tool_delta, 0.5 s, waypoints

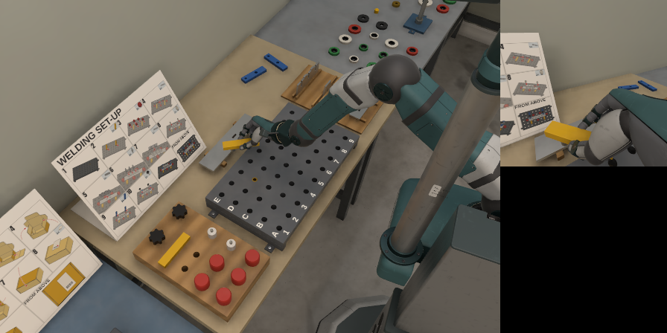R -22 1108 918, -65 75 -11, -17 0 99, 9, tips 15 30 124, 15 64 125, 6 45 63. Base. Camera 2050, 0 80 60, 100 0 0

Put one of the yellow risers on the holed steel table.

R500500499500500500491t502515496i502486495m500500500 B349516378
